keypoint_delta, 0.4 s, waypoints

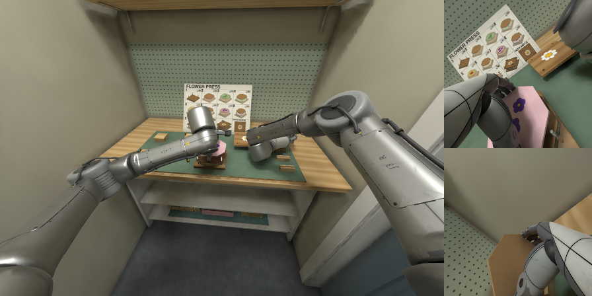R 303 370 711, 17 6 98, 99 -1 -17, 104, tips 7 -25 126, 25 123 128, 6 121 129, -11 122 126. L -39 383 560, 0 99 10, -9 10 -99, 104, tips 7 23 127, 25 -123 129, 6 -123 129, -11 -122 126. Base. Head 1 34. Camera 455, 0 56 83, 100 0 0

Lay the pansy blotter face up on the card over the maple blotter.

R500499500498502500498502501t497503501i500495501m500500500r500498501 L500518502500501500500500500t499495502i500503501m501501500r500502501 B500500500
